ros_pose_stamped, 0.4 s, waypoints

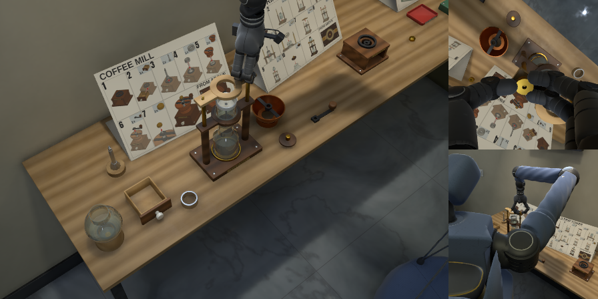R 872 -192 1095, 0 0 -100, 12 99 0, 12, tips 0 -20 158, 15 15 160, -15 15 160. Base. Camera 706 773 2059, 14 -58 -81, -97 -24 0
pose: {position: {x: 0.8725, y: -0.1917, z: 1.0954}, orientation: {x: 0.060, y: 0.998, z: 0.001, w: 0.002}}
gripper: {position: 0.0124}
thumb: {thumb_x: 0.0000, thumb_y: -0.0196, thumb_z: 0.1581}
index: {index_x: 0.0152, index_y: 0.0152, index_z: 0.1600}
middle: {middle_x: -0.0152, middle_y: 0.0153, middle_z: 0.1603}
base: {forward: 0.0000, left: 0.0000, turn_left: 0.000}

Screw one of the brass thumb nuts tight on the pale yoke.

pose: {position: {x: 0.8720, y: -0.1921, z: 1.0955}, orientation: {x: 0.431, y: 0.902, z: 0.005, w: -0.001}}
gripper: {position: 0.0000}
thumb: {thumb_x: 0.0000, thumb_y: -0.0141, thumb_z: 0.1552}
index: {index_x: 0.0152, index_y: 0.0108, index_z: 0.1571}
middle: {middle_x: -0.0152, middle_y: 0.0090, middle_z: 0.1574}
base: {forward: 0.0002, left: 0.0001, turn_left: 0.000}
